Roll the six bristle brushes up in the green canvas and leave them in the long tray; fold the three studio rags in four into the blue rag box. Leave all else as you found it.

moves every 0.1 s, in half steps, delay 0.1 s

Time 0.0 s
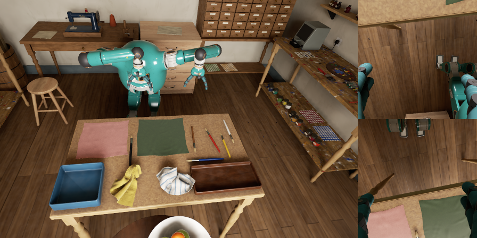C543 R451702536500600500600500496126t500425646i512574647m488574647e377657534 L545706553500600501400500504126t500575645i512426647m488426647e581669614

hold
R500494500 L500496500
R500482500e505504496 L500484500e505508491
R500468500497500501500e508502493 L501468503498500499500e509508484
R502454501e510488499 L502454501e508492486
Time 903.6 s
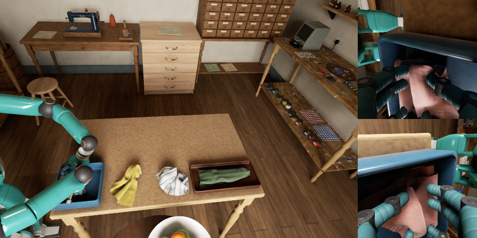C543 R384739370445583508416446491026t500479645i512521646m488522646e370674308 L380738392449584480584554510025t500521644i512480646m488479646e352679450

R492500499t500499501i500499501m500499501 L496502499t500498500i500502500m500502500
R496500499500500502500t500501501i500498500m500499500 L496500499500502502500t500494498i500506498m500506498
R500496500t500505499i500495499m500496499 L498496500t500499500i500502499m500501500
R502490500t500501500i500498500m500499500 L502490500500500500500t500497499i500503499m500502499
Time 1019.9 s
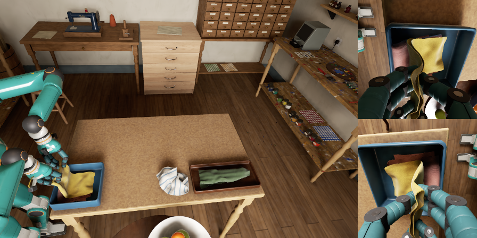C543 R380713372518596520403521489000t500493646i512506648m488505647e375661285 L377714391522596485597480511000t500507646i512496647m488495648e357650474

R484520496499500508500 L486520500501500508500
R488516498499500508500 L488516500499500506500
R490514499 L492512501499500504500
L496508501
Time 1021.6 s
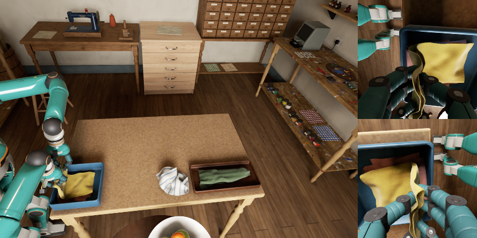C543 R381719372487598516401488489000t500493646i512506648m488505647e376665289 L378719391490598481599512511000t500507646i512496647m488495648e358656472

R525514506498500516500 L523516505498500516500
R527516506498500514500 L523518507498500516500
R527518506498500514500 L525518508498500514500
R525518506498500514500 L525518508498500514500
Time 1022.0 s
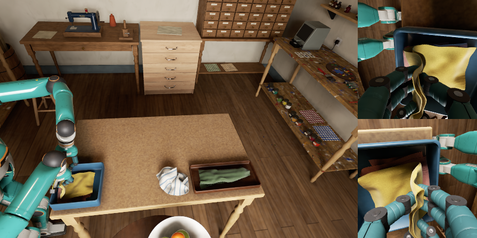C543 R385721373477596515403478489000t500493646i512506648m488505647e377667293 L382722392480596480597522511000t500507646i512496647m488496648e359659470

R525518506498500514500 L525518508498500514500
R525518508498500514500 L525518508498500512500
R527518506498500512500 L523520505498500512500
R527520506499500510500 L523522505498500512500
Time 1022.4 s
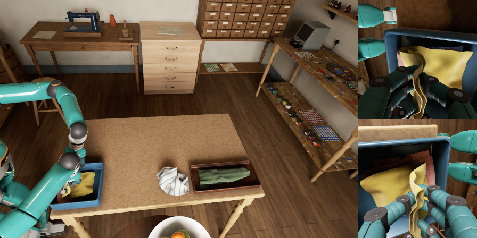C543 R390725374467593514406468489000t500493646i512506648m488505647e378670298 L387725394471593479594532510000t500507646i512496647m488496648e360663467

R527522506499500510500 L525522508498500512500
R527522506498500512500 L525522508498500512500
R527522508499500510500 L525524508499500510500
R527522508499500510500 L523524507501500510500
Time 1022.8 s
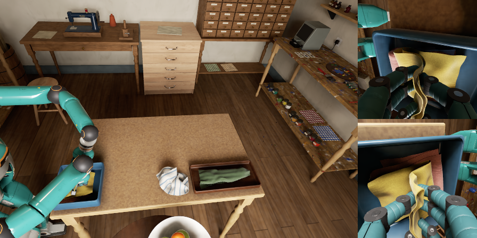C543 R396729376459590513409460489000t500493646i512506648m488505647e379672305 L392729395462590478591540510000t500507646i512496647m488496648e362667461

R525520506499500508500 L522522505501500508500
R523518505499500508500 L520518505499500506500
R518514504499500506500 L516516504499500506500
R514510502499500504500 L512512504499500506500
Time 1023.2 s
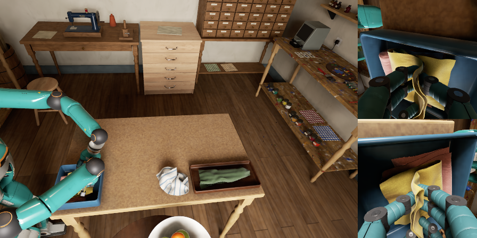C543 R401734377452587512412453490000t500493646i512506648m488505647e379674314 L397734396457587478588546510000t500507646i512496647m488496648e363670454

R508506501 L506506501
hold
R500500500
hold
